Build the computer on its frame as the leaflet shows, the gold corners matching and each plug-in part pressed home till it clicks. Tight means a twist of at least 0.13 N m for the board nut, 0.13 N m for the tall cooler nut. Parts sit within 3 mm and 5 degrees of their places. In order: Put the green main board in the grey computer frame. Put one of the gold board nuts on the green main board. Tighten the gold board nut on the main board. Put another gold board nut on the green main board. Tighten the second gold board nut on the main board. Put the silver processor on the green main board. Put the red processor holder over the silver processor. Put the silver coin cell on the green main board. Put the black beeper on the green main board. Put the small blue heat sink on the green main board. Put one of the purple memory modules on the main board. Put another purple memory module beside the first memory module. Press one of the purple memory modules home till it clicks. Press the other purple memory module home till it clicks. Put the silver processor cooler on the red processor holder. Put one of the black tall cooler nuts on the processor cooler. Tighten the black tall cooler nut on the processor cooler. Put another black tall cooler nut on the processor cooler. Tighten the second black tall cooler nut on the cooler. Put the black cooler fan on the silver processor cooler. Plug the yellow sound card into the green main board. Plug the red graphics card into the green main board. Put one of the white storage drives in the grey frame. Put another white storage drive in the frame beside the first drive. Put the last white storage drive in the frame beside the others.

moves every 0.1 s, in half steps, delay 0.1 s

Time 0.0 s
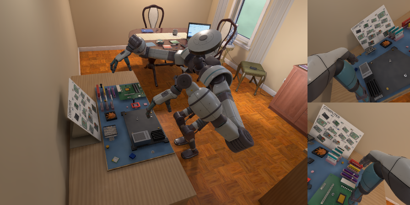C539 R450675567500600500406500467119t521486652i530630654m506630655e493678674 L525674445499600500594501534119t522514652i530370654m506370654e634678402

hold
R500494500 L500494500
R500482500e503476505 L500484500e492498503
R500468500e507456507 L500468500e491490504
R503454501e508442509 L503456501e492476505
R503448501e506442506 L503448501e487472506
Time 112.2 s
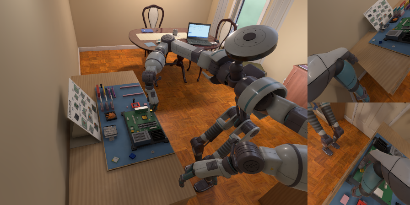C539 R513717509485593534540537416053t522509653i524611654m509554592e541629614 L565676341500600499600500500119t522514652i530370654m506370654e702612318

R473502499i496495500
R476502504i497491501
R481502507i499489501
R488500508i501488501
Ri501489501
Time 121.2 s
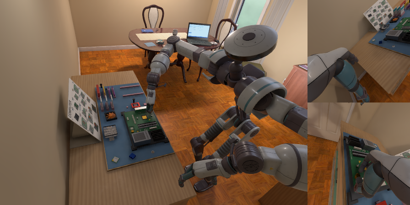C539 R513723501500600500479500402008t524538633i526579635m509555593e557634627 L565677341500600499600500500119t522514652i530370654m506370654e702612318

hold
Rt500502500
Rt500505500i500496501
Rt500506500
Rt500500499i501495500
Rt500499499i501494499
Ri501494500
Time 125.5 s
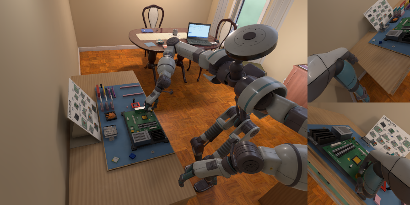C539 R514724502501600501427501432008t521537633i527577636m509555580e558637628 L565676341500600499600500500119t522514652i530370654m506370654e702611318

R498498497497436499500t503500500i500503499m500500507e506476506
R498498497497438499500m500500508
R495498496497440499500i500499500m500500506
R498500497499444498500t501501500m499500505
R498498497499462498500
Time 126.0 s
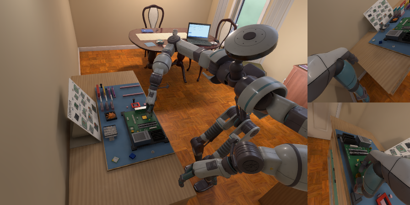C539 R514724501500600500472500404009t523537633i526579635m509554591e558633628 L565677341500600499600500500119t522514652i530370654m506370654e702611318

hold
Rm500500501
R500500500500500500500
Ri500498500
Rt500504500i500495500
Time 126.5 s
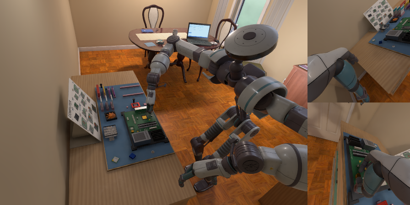C539 R513724501501600500479500402008t524538633i526579635m508554593e557633627 L565676341500600499600500500119t522514652i530370654m506370654e702611318

hold
R500500500501500502500t500504500i501495500
Rt500498500i501495500
Rt500499499i500499499
R500500500500502500500t500502498i500497498m500500499
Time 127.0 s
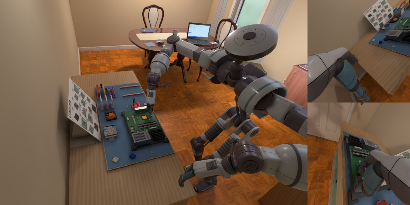C539 R513723501500600500479500402004t524540633i527573636m508554593e557633627 L565677341500600499600500500119t522514652i530370654m506370654e702611318

R500502500500516500500t501504498i501496498m500500498
R499500503498532501500m500500497
R501502502498540501500t501505499m500500497
R501502502500544500500t501506498i500495498
R501504502500544500500m500500498
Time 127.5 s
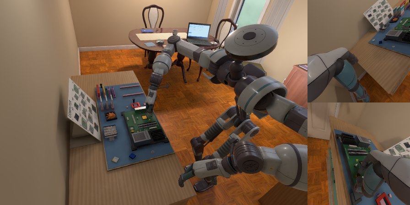C539 R513723501500600500454500411003t523540633i527573635m508554589e559634629 L565676341500600499600500500119t522514652i530370654m506370654e702611318

R501504502500544500500t502507497i501494497
R501504502500544500500
R501504502501544502500t502508497i501493497m500500499e490502495
R501504502501542502500
R503504501500542500500
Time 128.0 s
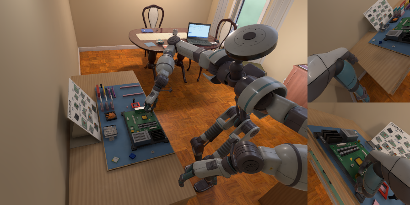C539 R513724502500600499424500435003t522540633i527572635m508554587e558636628 L565677341500600499600500500119t522514652i530370654m506370654e702611318

R503504501500544500500t503510496i501492497m500500499
R503504501500544500500
R503504501503544501500t504511495i501491496m500500499
R503504501503542501500
R502504499502528499500t505512494i502490495m500500499
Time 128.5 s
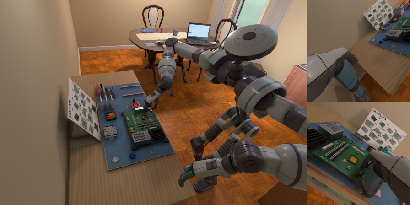C539 R514724502500600499405500468003t522540633i527572635m508554586e552638624 L565676341500600499600500500119t522514652i530370654m506370654e702611318

R502504499500512500500
Rt505513494m500500499
hold
Rt504512495i501491496m500500499
R502502496t502504498i501496498
R503500498t500499500i500501500m500500501
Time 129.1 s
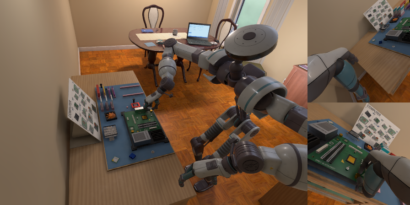C539 R514724503500600499404499473003t521540633i527572635m508554585e552639623 L565676341500600499600500500119t522514652i530370654m506370654e702611318

Rm500500501
R502500496502496499500t500498500i500501500
R501500497502472499500t500498500i500501500
R499500498500444500500t500497500i500503500e538482530
R498500501500428500500i499505500m500500501
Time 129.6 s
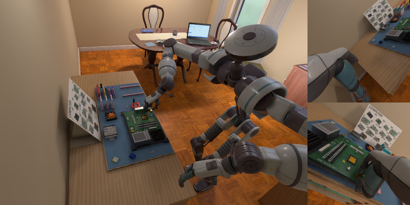C539 R514724502500600500408500461006t521538633i527574635m508554586e555638625 L565677340500600499600500500119t522514652i530370654m506370654e702611318

R498500501500424500500t501499500m500500504
R499500498497428499500t502501500m500500505
R498500497497434499500t502501500m500500505e510482508
R498500497497438499500
R496500498499440498500m500500502
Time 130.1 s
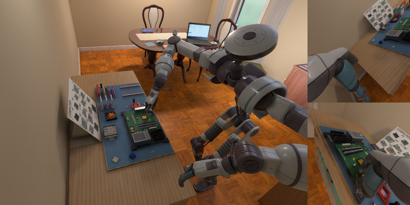C539 R514724502500600500448500414009t523537633i526578635m508554591e559633629 L565677341500600499600500500119t522514652i530370654m506370654e702611318

R498500497499442498500
R498498497499462498500t501500500
R499500498499484498500
hold
R501500502500500500500
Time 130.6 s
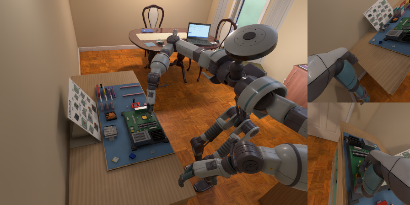C539 R513724501500600500479500402009t524537633i526579635m508554592e557633627 L565677341500600499600500500119t522514652i530370654m506370654e702611318

hold
hold
Rt500501500i500499500
R498500501t500505500i501495500
hold
Rt500504500i501495500
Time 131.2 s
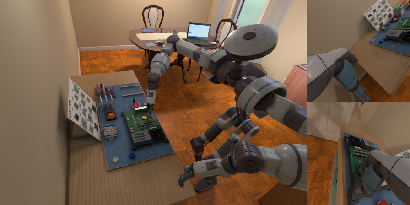C539 R513724501500600500479500402003t524541633i527575635m508554592e557633627 L565677341500600499600500500119t522514652i530370654m506370654e702611318

Rt500498500i500498500
R500500500500502500500t501507496i501492496m500500499
R500500500500518500500t501512493i502488493m500500496e504496502
R499502503500534500500t501511494i502489494
R499502503500542500500t502513494i502488494m500500496
R499502503500544500500m500500496
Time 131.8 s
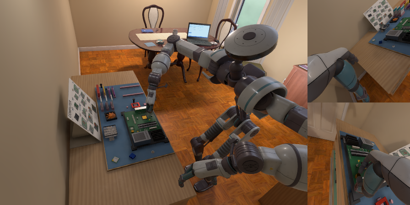C539 R513724501500600500464500407003t523540633i527573635m508554589e558633628 L565677341500600499600500500119t522514652i530370654m506370654e702611318

R501502502501544502500t503514494i503487494m500500496
R501504502501542502500
R501504502500542500500t504515493i503486493m500500498
R503504501500544500500
R504506502500544500500t505516492i501485492
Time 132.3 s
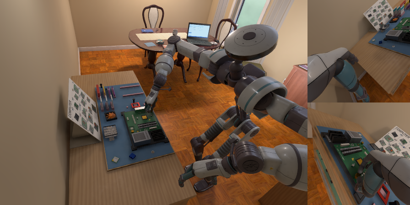C539 R513724502500600500432500427003t521541633i529573635m509554584e559635628 L565677341500600499600500500119t522514652i530370654m506370654e702611318

R503506501500544500500e480502487
R503506501501544502500t507517492m500501499
R504506500501544502500
R503506498502544499500t508518491i503484491
R505506497502540499500
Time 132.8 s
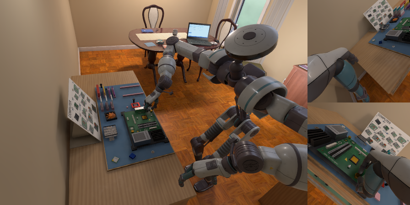C539 R513724503500600499409499458002t520541633i527573635m509555583e554636625 L565676341500600499600500500119t522514652i530370654m506370654e702611318

R504504495503526501500
Rt509519491i503484491m500500499
R503504493t509520490i503483490m500500498
hold
Rt508516493i502487493
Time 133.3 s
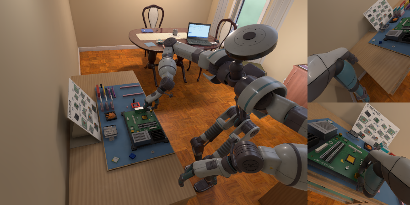C539 R513724504499600500404499473001t520542633i531572635m509555582e551637623 L565676341500600499600500499119t522514652i530370654m506370654e702611318

Rt502505498i494495497m500500501
Rt500499500i493501500
Rt501498500i497501500
Rt502498500i499502500
Rt501499500
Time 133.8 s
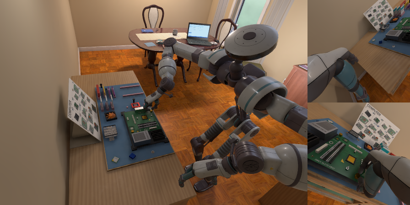C539 R514724502500600500404499473003t518540633i527573635m509555582e550638622 L565677341500600499600500500119t522514652i530370654m506370654e702611318

Rt501497500i500504500
Rt500495500i499504500
Rt501496500m500500501
Rt502500500i499502500m500499505
Rt504502500m500500507
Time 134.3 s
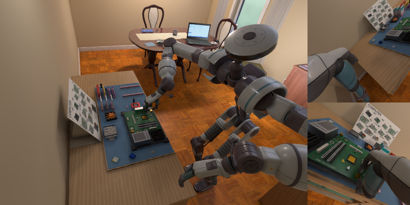C539 R514724502500600500404500473010t519536633i526577635m509555583e550638622 L565677341500600499600500500119t522514652i530370654m506370654e702611318

R500492500m500500507
R500482500t503501500m500500505
R500466500m500500503
R500460500m500500502
R501470502
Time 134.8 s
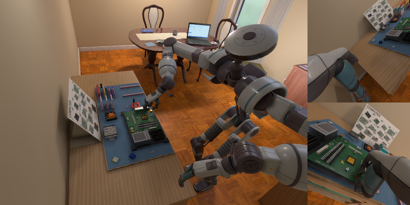C539 R514719502500600500404500473008t524538633i526578635m509555591e551636623 L565677341500600499600500500119t522514652i530370654m506370654e702611318

Rm500500501
hold
hold
Rt500499502i499502503
Rt501492509i498512512
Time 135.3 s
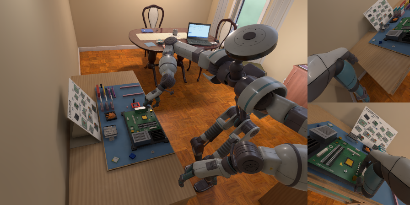C539 R514717503500600500404500473009t524538633i526579636m509555593e552636623 L565677341500600499600500500119t522514652i530370654m506370654e702611318

Rt500473519i496531519
Rt499460518i496542514
Rt498460509i498535504
Rt498475501
Rt498488498i500507499
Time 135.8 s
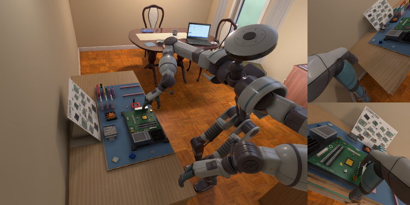C539 R514717503500600500404500473080t523490653i521626653m509555593e552636623 L565677341500600499600500500119t522514652i530370654m506370654e702611318

Ri500503500
hold
R497496495t500504501i500491502
R491482482500504500500t500507501i500488501
R481470463500508500500t500510501i500489501e454488463
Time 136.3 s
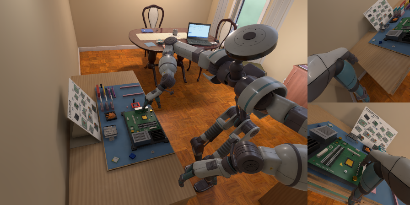C539 R513715501500600500404500474076t522491653i521620656m509555593e550635622 L565676341500600499600500500119t522514652i530370654m506370654e702611318

R468466435500514500500t500510500i500492499e423486433
R457470411500520500500t500511500i500493499e400490400
R452476400500522500500t500511500i500491500e397496385
R449480399501522502500t500511500i500490500e405492378
R451484403501522502500t500511500i500489500
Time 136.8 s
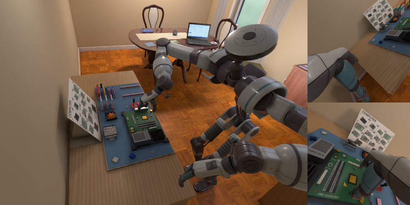C539 R503708480500600499400500490052t522508653i521605655m509555593e528633598 L564677341500600499600500500119t522514652i530370654m506370654e702611318

R453488402499522503500t500511500i500489500
R453492402499522503500t500510500i501489500
R452494400499522503500t500510500i501489500e445502378
R452496400501520502500t500509500i501489500e453500380
R453500402501520502500t500509500i501489500e461502377
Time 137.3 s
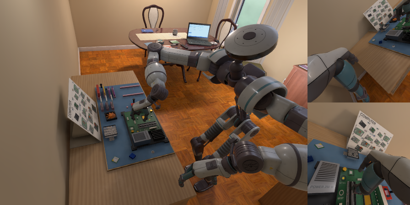C539 R491706454499600500400499510028t522523653i522588655m509555593e512634566 L565676341500600499600500500119t522514652i530370654m506370654e702611318

R453504402499522503500t500510500i501489500e469510382
R451508403499522503500t500510500i501495500e476512382
R451512403499522503500t500511500i501495500e483514385
R453518402499522503500t500502499i501496499e489518383
R453524402499520503500t499500500i500499500e496524379
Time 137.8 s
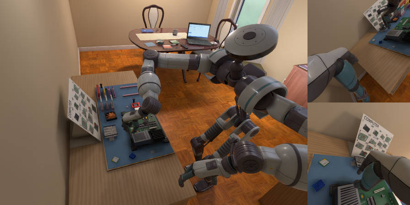C539 R479708429499600500404499529009t522537653i524577655m509555593e507637535 L565677341500600499600500500119t522514652i530370654m506370654e702611318

R451530403499520503500t500501500i499500500e503526379
R451536403499522503500t500502500i500499500e511528376
R454542406499522503500t501512497i501489497m500500497e517530375
R458544413499518503500t500502500i500499500m500500501
R463542428499514503500t500503499i500498499m500500501
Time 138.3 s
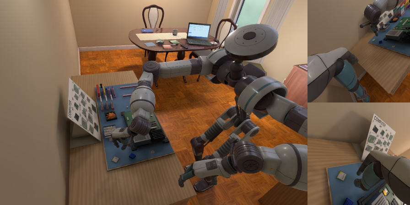C539 R467717404499600501412498547000t522543652i525570653m509555591e510644503 L565677341500600499600500500119t522514652i530370654m506370654e702612318

R474534452499510503500t499495502i499506502
R483526473499506503500t500499500i500501500
R492514491t501508498i501493498m500500497
R497506499t500501500i500502500m500499500
Rm500500501
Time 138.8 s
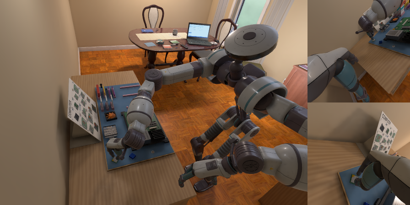C539 R463723396498600501414498551000t522544652i525570653m509554591e513648493 L565677341500600499600500500119t522514652i530370654m506370654e702611318

Ri499506502
R500504500
R500514500501500502500
R501520502t500499500
R501520502
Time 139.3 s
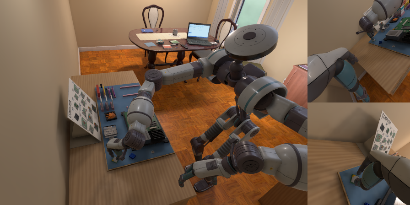C539 R464725396497600501414497551005t521540653i524576655m509555593e514650493 L565677341500600499600500500119t522514652i530370654m506370654e702611318

R500514500
R499510498
R500506500
Re498494501
R500502500
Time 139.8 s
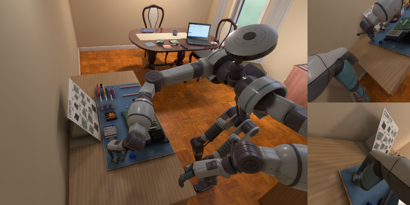C539 R463728397497600501414497551005t521540653i524576655m509555593e514651492 L565677341500600499600500500119t522514652i530370654m506370654e702611318

hold
hold
Rt500502500i500497500
Rt500504500i501495500
Ri501494500
Rt500504500i501494500
